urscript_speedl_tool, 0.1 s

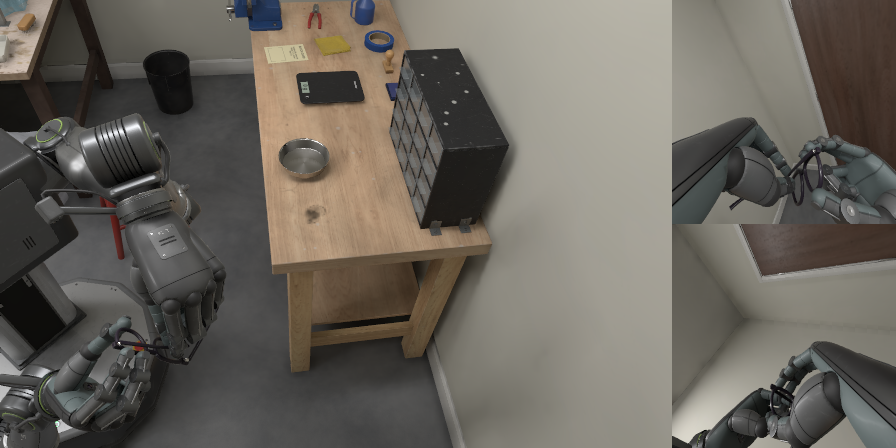R -224 596 274, 60 -64 49, 49 -19 -85, 39, tips 17 26 148, 28 82 150, 7 84 149, -12 51 66, -26 50 61. L -171 611 287, -1 94 -34, -68 24 69, 0, tips 17 -46 148, 19 -66 150, 7 -52 83, -12 -48 74, -25 -47 67. Camera 1094, 4 78 62, 100 -6 0

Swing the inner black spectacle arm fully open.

speedl(in_tool([0.005, 0.000, -0.004, 0.00, 0.00, 0.00]), a=5) # right
rq_move(201) # right
set_thumb([0.000, 0.000, 0.000]) # right
set_index([0.000, 0.000, 0.000]) # right
set_middle([0.000, 0.000, 0.000]) # right
set_ring([0.000, 0.000, 0.000]) # right
set_little([0.000, 0.000, 0.000]) # right
speedl(in_tool([0.001, -0.002, -0.011, 0.05, -0.15, 0.03]), a=5) # left
rq_move(255) # left
set_thumb([0.003, 0.033, 0.009]) # left
set_index([-0.005, -0.024, 0.008]) # left
set_middle([0.000, -0.001, 0.009]) # left
set_ring([0.000, 0.000, 0.000]) # left
set_little([0.000, 0.000, 0.000]) # left
